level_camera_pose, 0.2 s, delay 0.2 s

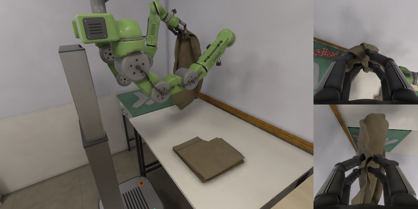R 290 253 1090, -27 65 71, -89 12 -44, 0, tips 18 -5 145, 18 11 146, -18 10 145, -18 -5 143. L 182 66 1205, 72 58 38, 61 -28 -74, 0, tips 19 4 147, 18 -12 147, -18 -5 147, -18 10 148. Base. Camera 684, -3 44 90, 100 6 0
R572563523473565571411512456000t500500500i500500500m500500500r500500500 L545517551572558538561472426000t500500500i500500500m500500500r500500500 B500500500

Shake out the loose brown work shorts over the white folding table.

R575557517495575566412528461000t500521487i500465477m500468479r500530481 L545519556570561537562473426000t499472482i500540474m500538473r500460472
